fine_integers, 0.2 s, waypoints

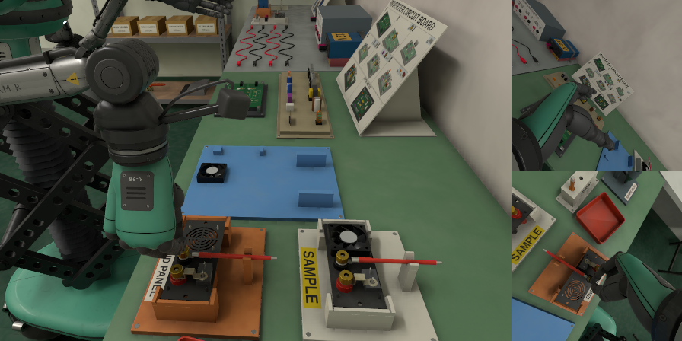R 286 -578 76, 18 46 -87, -31 -81 -50, 0, tips 12 42 123, 20 51 125, 6 44 65, -10 42 58, -21 41 52. L 447 10 268, 41 -89 -21, -88 -45 13, 96, tips 15 12 123, 21 -106 124, 4 -106 125, -13 -107 122, -28 -104 102. Camera 301 -926 399, 21 80 -56, 96 -27 -3
28625,-57822,7616,-25861,4701,-1260,0,1234,4194,12269,1960,5138,12468,629,4398,6496,-982,4235,5764,-2134,4127,5237,44742,1005,26789,17540,-9534,12932,9600,1505,1196,12310,2111,-10563,12425,398,-10616,12531,-1256,-10692,12153,-2812,-10437,10222

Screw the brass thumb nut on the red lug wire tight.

28670,-57823,7645,-26639,555,-181,0,1336,3447,12368,1874,5785,12565,629,4398,6947,-982,4135,6065,-2032,3973,5490,44765,1013,26770,17543,-9534,12934,9600,1502,1195,12310,2112,-10562,12425,398,-10616,12531,-1257,-10692,12153,-2813,-10436,10223
